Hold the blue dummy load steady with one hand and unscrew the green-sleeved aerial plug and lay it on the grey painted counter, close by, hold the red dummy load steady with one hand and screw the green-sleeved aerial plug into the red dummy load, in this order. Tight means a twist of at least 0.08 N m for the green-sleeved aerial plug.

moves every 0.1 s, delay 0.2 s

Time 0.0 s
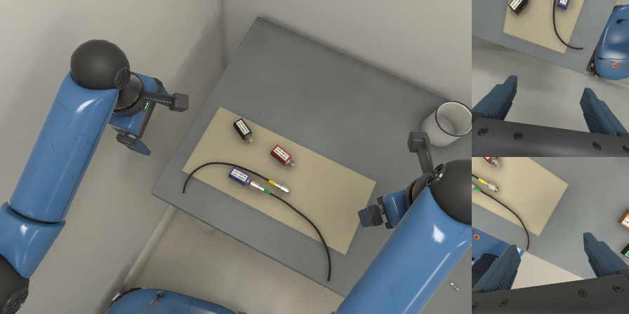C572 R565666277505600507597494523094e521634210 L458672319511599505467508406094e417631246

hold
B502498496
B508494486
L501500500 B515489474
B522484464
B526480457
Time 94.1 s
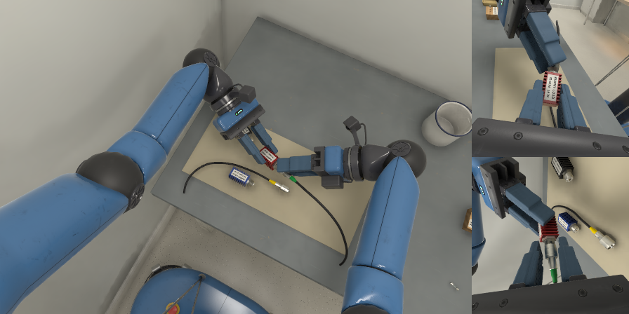C572 R521691305422562510563576519026e540645225 L515694311560542432425500434024e450640282

R499500499531483465500
R499499500531483465500
R500499500531483465500
R500500500531483465500
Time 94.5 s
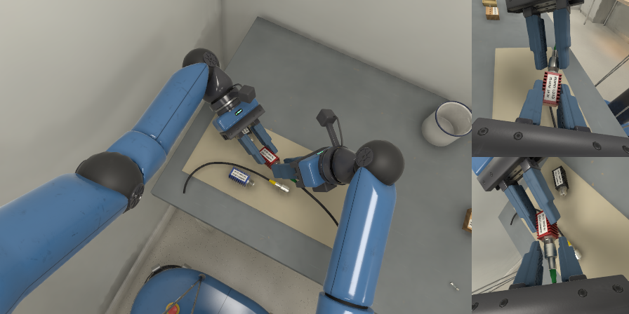C572 R520691304458586530578516561026e530653212 L515694311560542432425500434024e450640282

R500500500531483465500
R500499500531483466500
R500500500532483466500
R500500500531484466500
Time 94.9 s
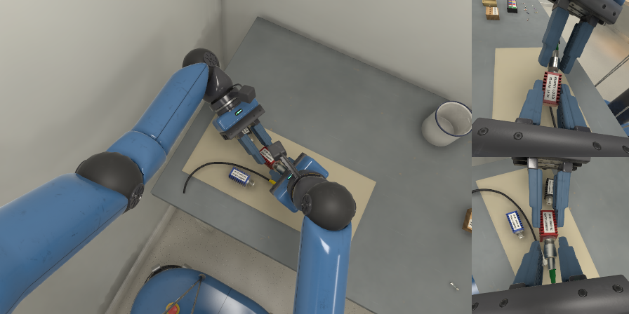C572 R520691304488580559555456571026e523658191 L515694311560542432425500434024e450640282

R500500499530484466500
R500501499528485470500
R499502499521489478500
R500501500513493486500
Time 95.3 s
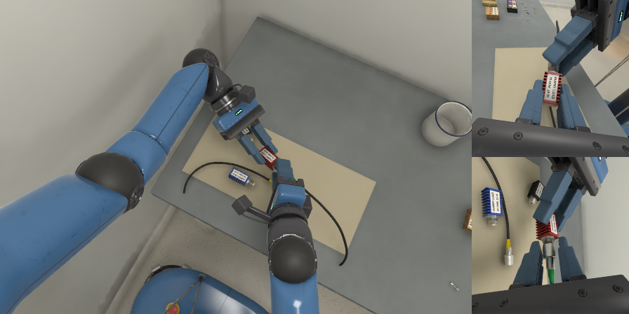C572 R520691304502544590500410544026e523658173 L515694311560543432425500434024e450640282

R500500500506497494500
hold
hold
hold
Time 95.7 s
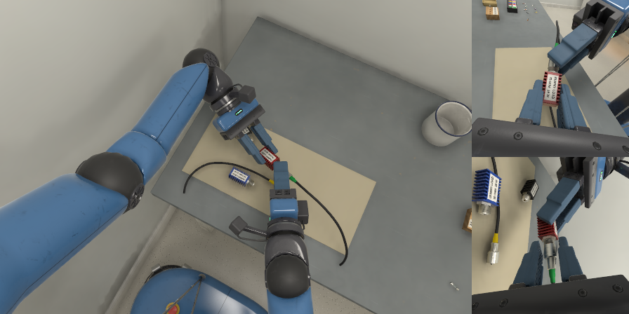C572 R520691304502537593490407537026e523658170 L515694311560543432425500434024e450640282

R500500500500500500474
hold
hold
hold
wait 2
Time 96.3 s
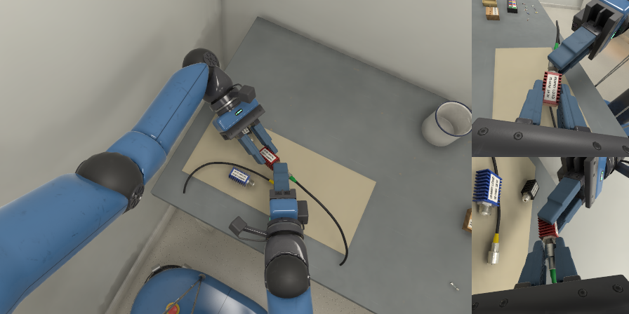C572 R520691304502537593490407537018e523658170 L515694311560542432425500434024e450640282

R500500500499501502500
R500500500494503507500
R501499500488507514500
R501499501480511522500
R501500501474515529500
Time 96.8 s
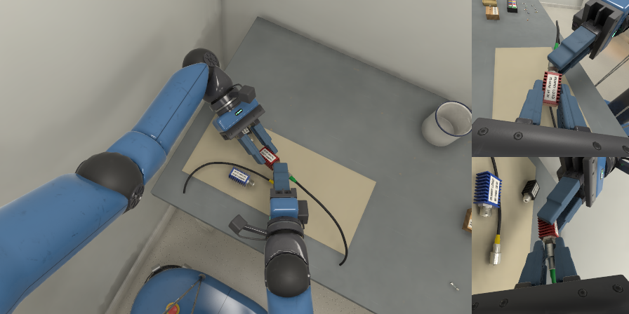C572 R520691304502546589503411546017e523658172 L515694311560542432425500433024e450640282

R500501501471517534500 L499500500500500500500
R500501501470518535500
R500500501469518535500
R501500500469518535500
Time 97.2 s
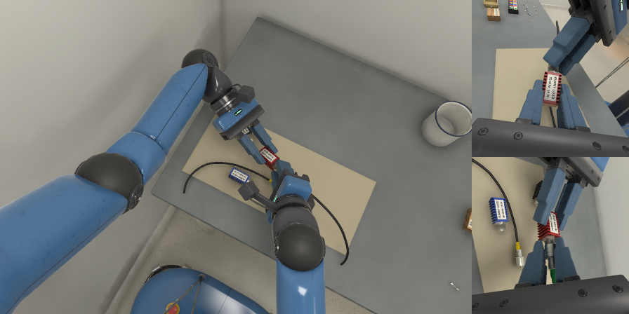C572 R520691304492574566546444569017e523658189 L514694311561542433426500433024e449640282

R501500500469518535500
R501500500469518535500
R500500500469518535500
R500500500468518535500
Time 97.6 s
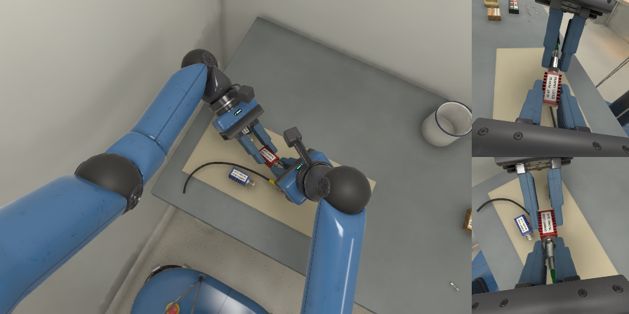C572 R520691304456585529578520560017e529653210 L515694311561542433426500433024e449640282

R500499500468518535500
R501499500469517534500
R501500500471517532500
R500500500474515529500
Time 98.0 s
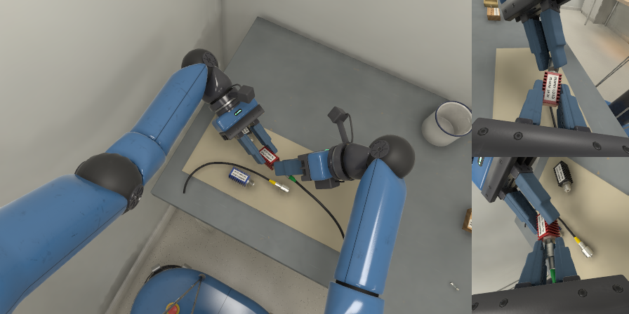C572 R520691304420559509560579516017e539645225 L515694311561542432426500433024e449640282

R500499500481511520500
R500499500488507511500
R500500500495503505500
hold
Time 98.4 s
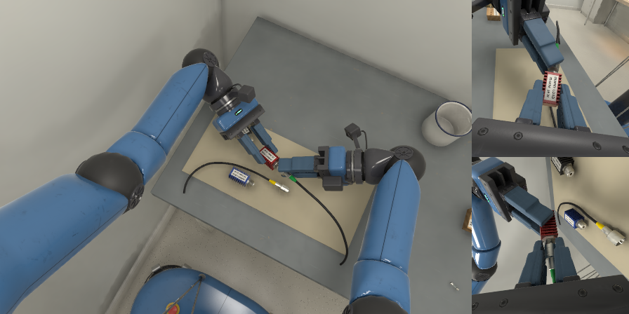C572 R521691304406534509532593483017e546639232 L515694311561542432425500433024e450640282

hold
R501500500500500500510
R501500500500500500509
hold
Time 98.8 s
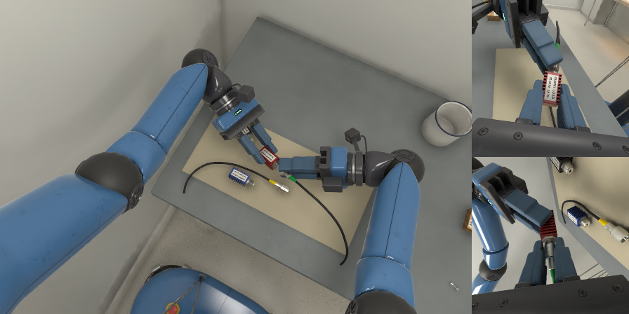C572 R520691304405531510529594481017e546638233 L515694311561542432426500433024e449640282

R500499500
hold
R499500500503499496500
R500500500507496491500
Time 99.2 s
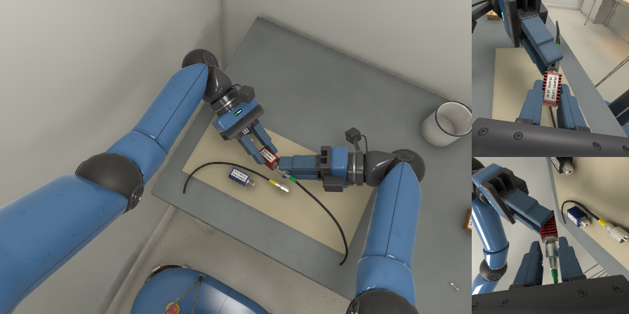C572 R521691305405531510529594481026e546638233 L514694311560542432426500433024e449640282

R500500499514492483500
R499500499522488475500
R498500499527485470500
R499500500530483467500
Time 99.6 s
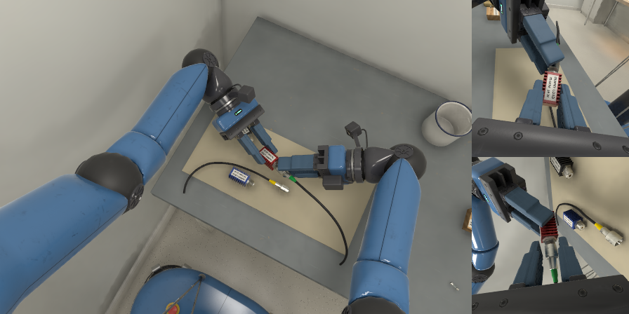C572 R521691305412548508548588499026e541644227 L515694311560542432425500433024e449640282

R499499500531483465500
R500499500531483465500
R500499499531483465500
R500500499531483465500
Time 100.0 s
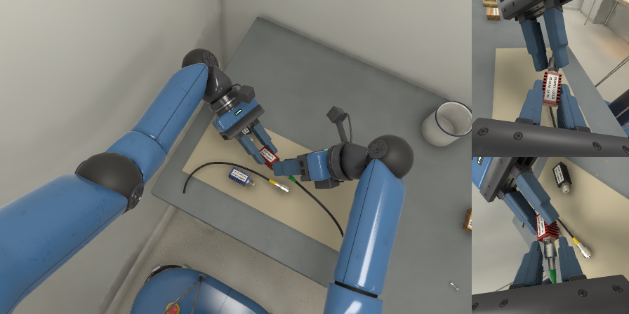C572 R520691305443580519577544547026e531652214 L514694311560542432425500433024e449640282

R500500500531483465500
R500499500531483465500
R500500500532483465500
R500500500532483466500
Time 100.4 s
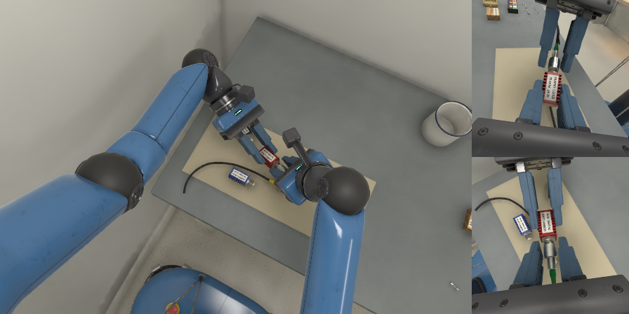C572 R521691305480584550565474571026e524658194 L514694311560542432425500433024e449640282

R500500499531483466500
R500501499530484467500
R499501500525487473500
R499501500517491481500
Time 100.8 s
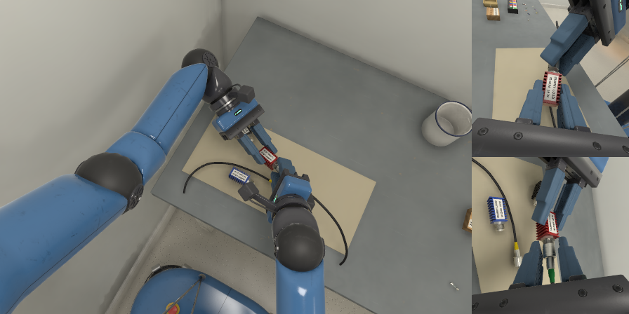C572 R520691304501557582518419556026e523658175 L514694311560542432426500433024e449640282

R500501500510495490500
R500501500504498497500
hold
hold
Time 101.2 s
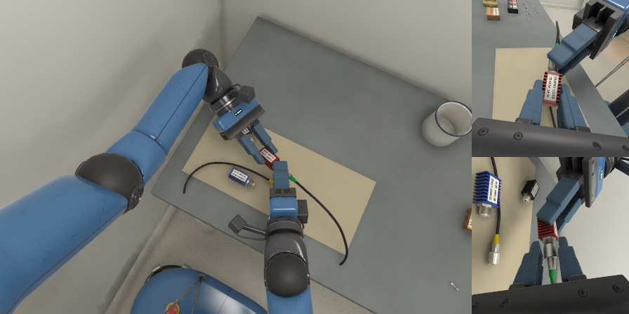C572 R520691304502536593490407536026e523658171 L515694311560542432426500433024e449640282

R501500499500500500474
hold
R500500500
hold
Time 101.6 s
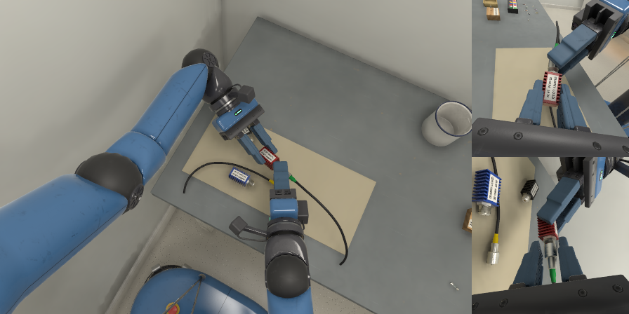C572 R520691304502537593490407537018e523658170 L515694311560542432426500433024e449640282

hold
hold
R500500500499501501500
R500500500495503506500
R500500500489506513500
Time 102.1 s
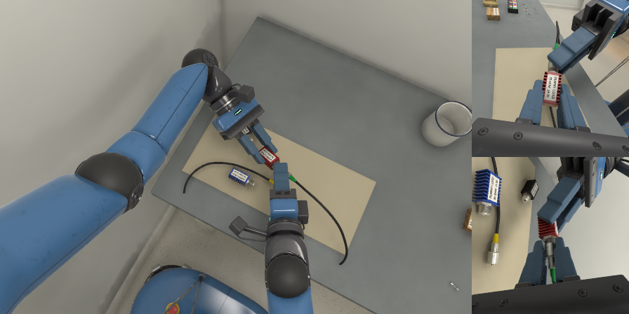C572 R520691304502538592493408538017e523658171 L514694311560542432425500433024e449640282

R500500501480511522500
R500500501474515529500
R500500501471517533500
R500500501470517535500
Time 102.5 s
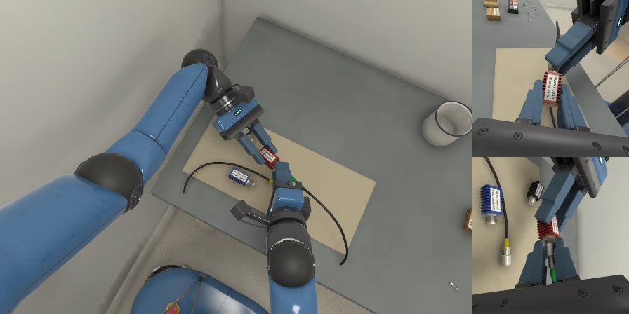C572 R520691304500562579525424560017e523659178 L514694311561542433426500433024e449640282

R500500501469518536500
R500500501469518536500
R500500501469518536500
R500500500469518535500
